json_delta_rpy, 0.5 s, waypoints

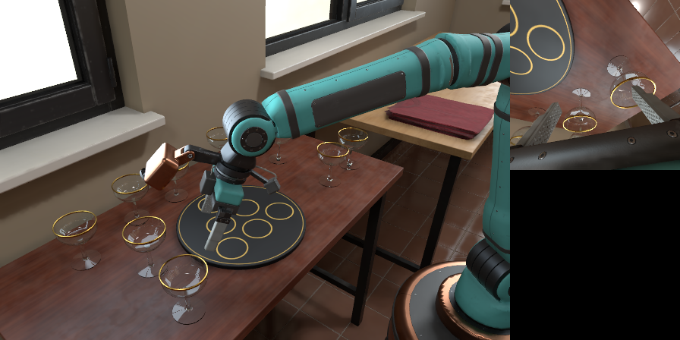R 443 675 918, 20 32 -93, -85 53 0, 110. Camera -98 1020 1428, 65 -56 -52, -66 -75 -1

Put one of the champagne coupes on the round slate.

{"arm": {"position": {"x": -37.5, "y": 70.7, "z": -8.2}, "rotation": {"roll": 0.2, "pitch": 0.1, "yaw": 6.7}}}
